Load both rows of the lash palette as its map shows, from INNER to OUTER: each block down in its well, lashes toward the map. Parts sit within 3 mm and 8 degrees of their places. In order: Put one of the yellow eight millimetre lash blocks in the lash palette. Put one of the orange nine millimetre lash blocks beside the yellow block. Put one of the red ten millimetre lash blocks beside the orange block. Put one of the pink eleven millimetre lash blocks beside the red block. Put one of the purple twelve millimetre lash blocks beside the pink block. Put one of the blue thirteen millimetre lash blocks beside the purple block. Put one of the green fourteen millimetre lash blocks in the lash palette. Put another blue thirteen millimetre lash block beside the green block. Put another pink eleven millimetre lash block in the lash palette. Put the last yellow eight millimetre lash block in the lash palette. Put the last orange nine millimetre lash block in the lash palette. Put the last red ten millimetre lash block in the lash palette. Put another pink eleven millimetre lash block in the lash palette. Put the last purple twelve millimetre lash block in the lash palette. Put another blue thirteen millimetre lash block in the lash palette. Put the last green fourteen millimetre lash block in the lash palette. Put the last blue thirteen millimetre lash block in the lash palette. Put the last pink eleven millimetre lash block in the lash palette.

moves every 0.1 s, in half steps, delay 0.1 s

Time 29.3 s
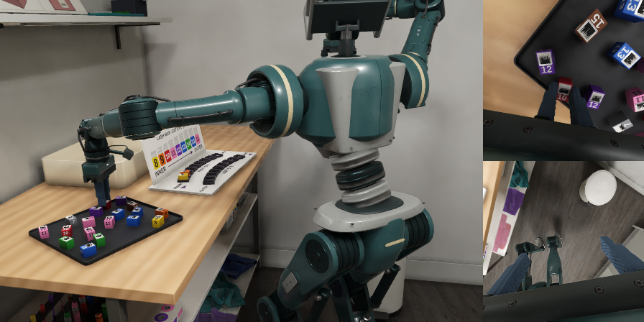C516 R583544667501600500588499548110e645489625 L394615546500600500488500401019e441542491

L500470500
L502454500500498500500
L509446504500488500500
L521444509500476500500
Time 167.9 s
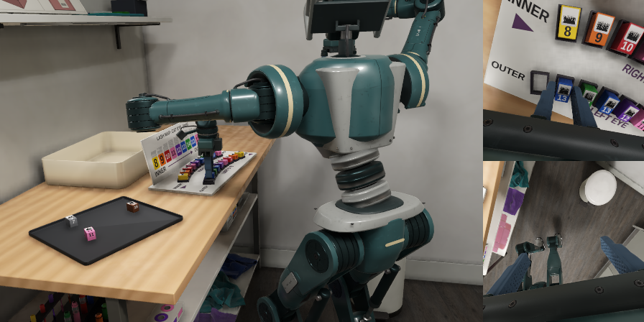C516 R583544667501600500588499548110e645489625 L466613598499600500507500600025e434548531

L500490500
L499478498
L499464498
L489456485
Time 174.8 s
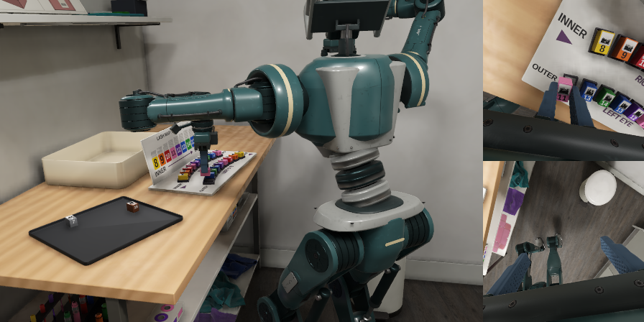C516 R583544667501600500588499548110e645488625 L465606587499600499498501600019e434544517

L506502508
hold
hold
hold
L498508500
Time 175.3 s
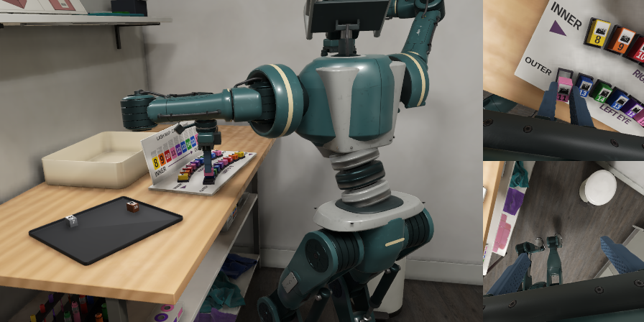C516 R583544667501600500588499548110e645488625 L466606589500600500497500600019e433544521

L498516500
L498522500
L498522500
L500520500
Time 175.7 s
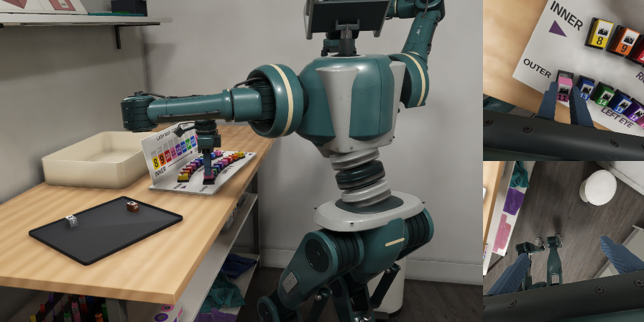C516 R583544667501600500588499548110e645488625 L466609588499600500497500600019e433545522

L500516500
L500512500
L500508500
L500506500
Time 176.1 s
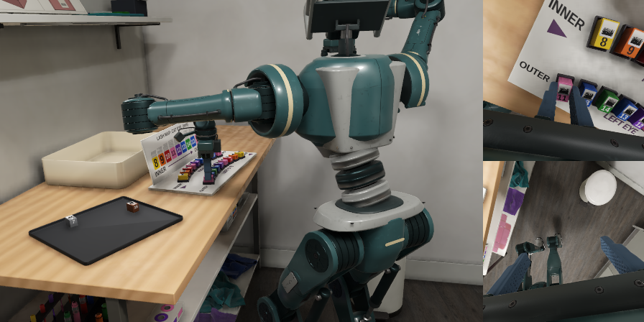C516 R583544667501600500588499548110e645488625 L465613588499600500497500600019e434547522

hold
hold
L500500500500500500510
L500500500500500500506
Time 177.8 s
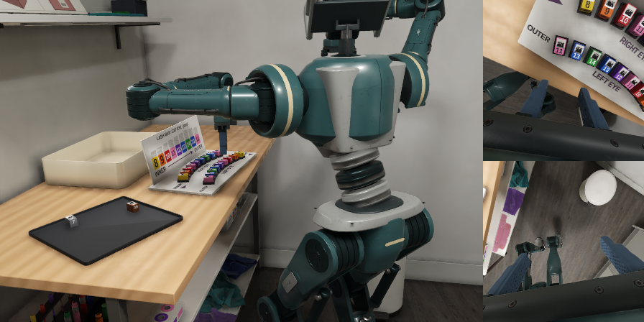C516 R583544667501600500588499548110e645488625 L481591595500600500497500600052e434540534

L564488525
L545498519
L524500510
L511500505
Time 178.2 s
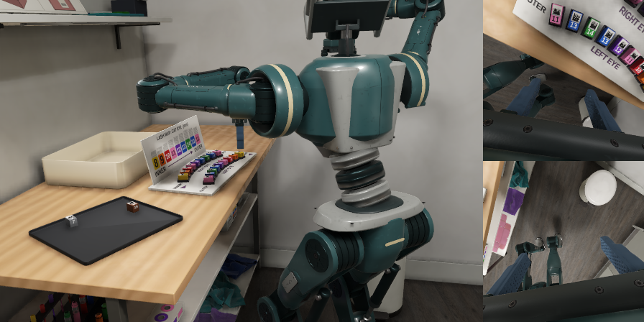C516 R583544667501600500588499548110e645488625 L493588599500600500497500600070e437538548

L503500503500500500500
hold
hold
hold
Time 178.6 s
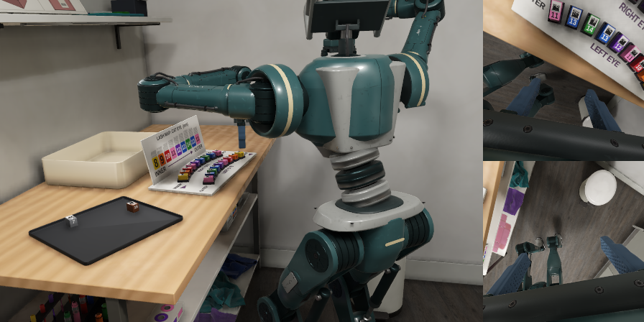C516 R583544667501600500588499548110e645488625 L494588600500600500497500600070e438538550

hold
hold
hold
hold
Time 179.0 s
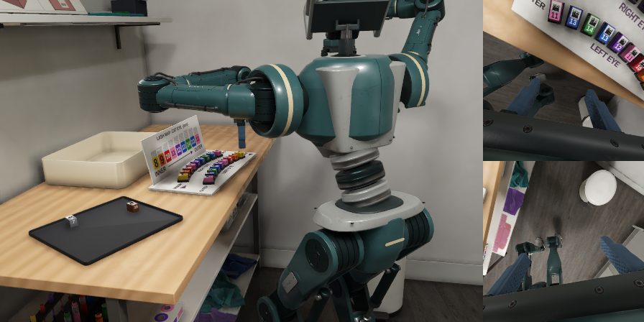C516 R583544667501600500588499548110e645488625 L493588600500600500497500600070e438538550

hold
hold
hold
hold
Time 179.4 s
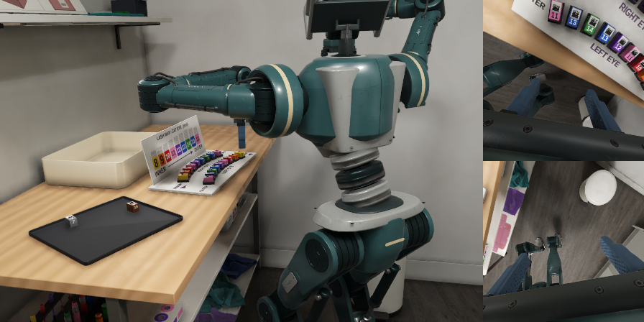C516 R583544667501600500588499548110e645488625 L493588600500600500497500600070e438538550

done
